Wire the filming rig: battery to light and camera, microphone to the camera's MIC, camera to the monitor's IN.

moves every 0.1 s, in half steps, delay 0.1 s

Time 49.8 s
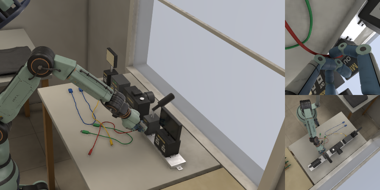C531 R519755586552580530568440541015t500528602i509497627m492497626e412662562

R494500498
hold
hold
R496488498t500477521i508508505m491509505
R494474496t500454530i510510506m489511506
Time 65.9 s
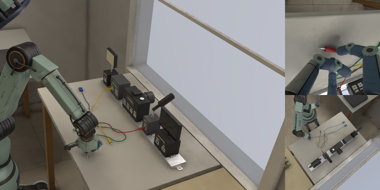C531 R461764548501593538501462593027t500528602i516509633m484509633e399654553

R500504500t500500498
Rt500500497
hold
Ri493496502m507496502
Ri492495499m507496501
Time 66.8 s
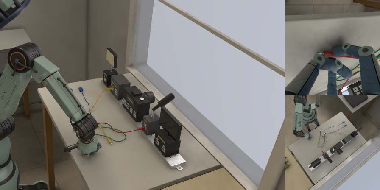C531 R461766548501593538501462593019t500528600i511503632m489504632e399654553

Ri487498489
Rt500500498i487499491m512498493
hold
hold
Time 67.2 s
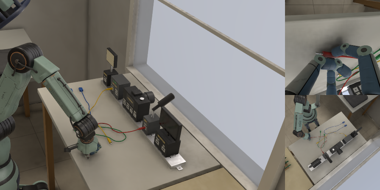C531 R461766548501593537501463593018t500528602i510501631m489502631e399654553

R498490500
R494476504
R485456511498504500500
R477446523498508500500
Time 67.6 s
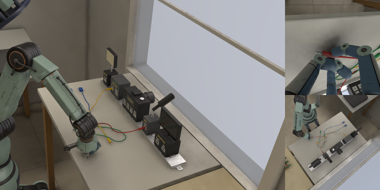C531 R461763548501593537501462593017t500528600i510501631m489502631e398653554

R462452544498520502500
R451464564498532502500
R440470582498542500500
R434472591500548500500
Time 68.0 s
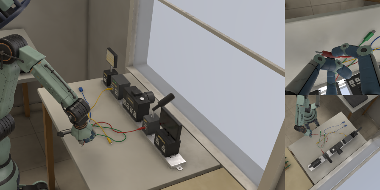C531 R453754557506594535515465592017t500528600i510501631m489502631e381649560

R432476593500550500500
R436480593502550500500
R444488590502548502500
R454496582502544502500
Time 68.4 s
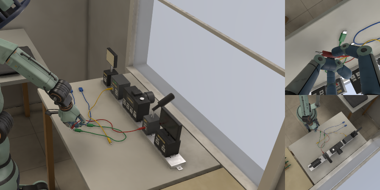C531 R439749577519594529547465581017t500528600i510501631m489502631e353647558

R463502578502540502500
R467508575502538500500
R469512575502538500500
R471516577502538502500
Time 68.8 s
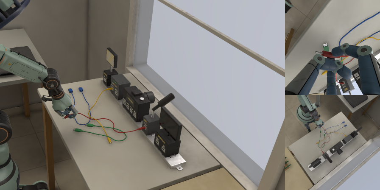C531 R431749593527594522570465563017t500528600i510501631m489502631e350648541

R475520577502538500500
R475524577502538500500
R475528577504540498500
R477534575504538498500
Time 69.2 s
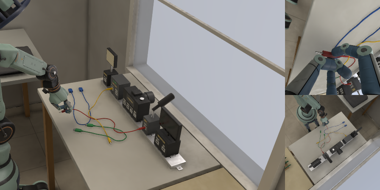C531 R426753609532594514584465541017t500528600i510501631m489502631e367647539

R482542555502528498500
R491546532502516500500
R495538512
R498528502502502500500
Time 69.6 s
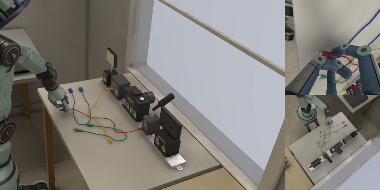C531 R422762621536593508590463522017t500528600i510501631m489502631e379648553

R500514500
hold
hold
R500486500t500500501i491498494m509498495
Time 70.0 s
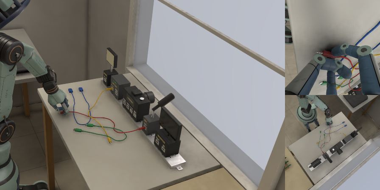C531 R422765622536593508590463521017t500528600i510501631m489502631e380648556

R500472500t500500501i496500498m503500498
R504460496498492500500t500499500i501501500m499501500
R508456492496482502500t500497501i503502500m497502500
R515468485494468504500t500495502i504503500m496503500
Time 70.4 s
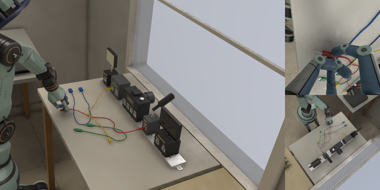C531 R422760621536593509590463523018t500528600i511501631m488502632e379648552

R519482479492454504500t500474519i511509500m490509500
R521490477490448504500t500470524i508508501m492508501
R521490475490446502500t500469523i503505501m497505501
R521490475492446502500t500477515i498501501m503500501
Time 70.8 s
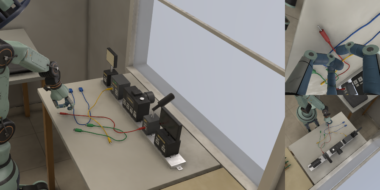C531 R426755617530595513579468552017t500507616i519508632m481509632e373647546

R523490475494446502500t500485508
R523492477494446500500t500491504
R523492477494444500500t500496502m502500500
R521492475494444500500t500498501i499500500
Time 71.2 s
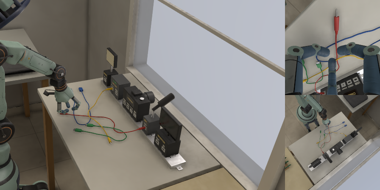C531 R430753612522596519553472580021t500484631i517509633m483509633e369647545

R521494475494444500500t500499501
R521494475494444500500
R523494477494444500500
R521494477494446502500
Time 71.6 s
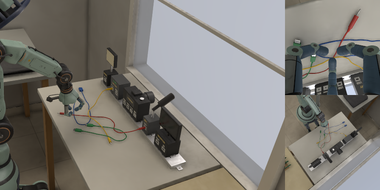C531 R434752607512597523516475596021t500482632i516509632m484509633e367646549

R521496477496446502500
R521496477496444502500
R521496477496444504500
R521496477496446506500
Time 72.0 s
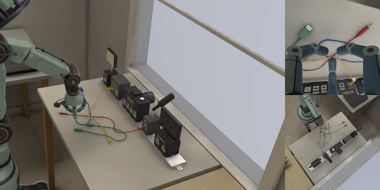C531 R438750602501597523477478595021t500482632i516509632m484509633e371647554

R521498477498446506500
R521498477498446506500
R521498479500446508500
R521500479500446508500
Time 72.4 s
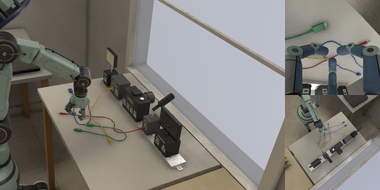C531 R443750597488597519442478579021t500482632i516509632m484509633e379648558

R521500479502446510500
R521498479504448510500
R521500479506448510500
R519504479508450510500
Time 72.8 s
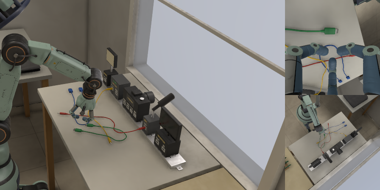C531 R447749592474596513418471550021t500482632i516509632m484509633e389651562

R517510481507456512500
R513520489506472508500
R506524494502486502500
R500516498500496500500
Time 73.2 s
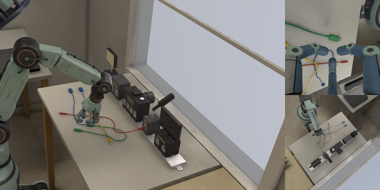C531 R450751588464593508410463521021t500482632i516509632m484509633e398654564

hold
hold
hold
Rt500512506
Rt500517500
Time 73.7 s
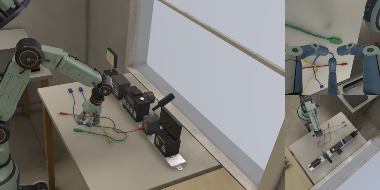C531 R450753588463593508409463519021t500482632i516509632m484509633e399655564

Rt500523490
Rt500525481
Rt500523480
Rt500520479
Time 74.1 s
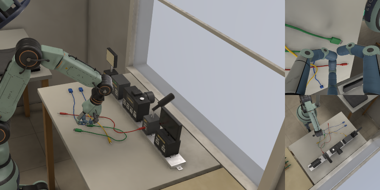C531 R450753588463593508409463519013t500506626i516509632m484509633e399655564

Rt500515483
hold
Rt500504495
hold
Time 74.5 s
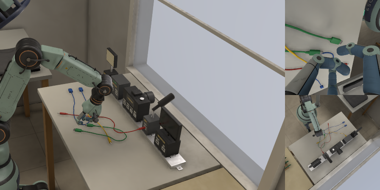C531 R450753588463593508409463519027t500527604i516509632m484509633e399655564

hold
R500512498500498500500t500500499
R500526496500494500500
R500542496500492500500t500499500
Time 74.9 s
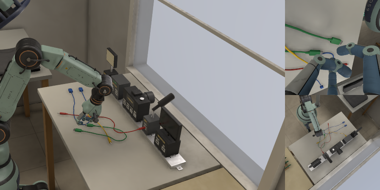C531 R450754588463593508409463519028t500529602i516509632m484509633e399655564

R500550496500492500500t500500501
R500544496
R500530498t500500498
R500514500
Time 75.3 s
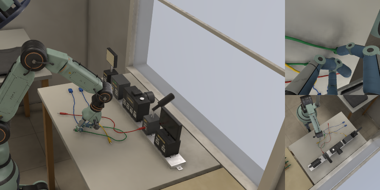C531 R450763587463593506409462514028t500528603i516509632m484509633e404658566

R498504500
hold
hold
Rt500500501i493496502m507496502
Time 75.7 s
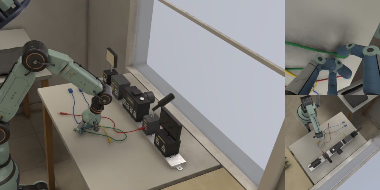C531 R450765587463593506408462514028t500528600i516509632m484509633e405658566

Ri493496501m507496501
Rt500500502i488494491m512493491
Ri488493491m512493491
Ri488494490m512494490
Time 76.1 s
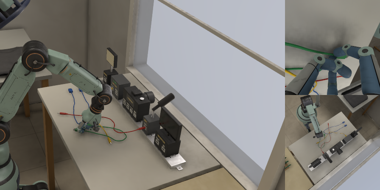C531 R450765587463593506408463514016t500528602i509504631m491504631e405658566

Rt500500498i488496490m512496490
Ri487498490m513498490
hold
Rm512500491
